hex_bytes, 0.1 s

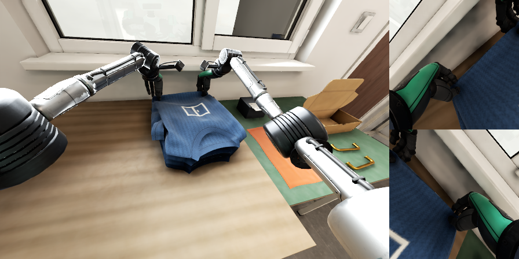R 63 300 607, -3 100 3, -55 -4 83, 6, tips 18 39 123, 21 60 126, 4 60 126, -12 59 122, -27 60 109. L -138 298 537, -2 100 4, 14 4 -99, 7, tips 17 -38 123, 21 -60 125, 4 -59 125, -12 -59 122, -27 -59 109. Base. Head -16 26. Camera 1162, 5 67 74, 100 -8 0

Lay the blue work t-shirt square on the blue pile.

7FA80A8027E87FA800CD77F97E28057FF8137FE7FF81280080080D80080080D8007FB7F47FF8148057FFCE07FA8267FF7FF7ED8047FE7EC7FC8007EB7FF8027EF7FC800800800800800
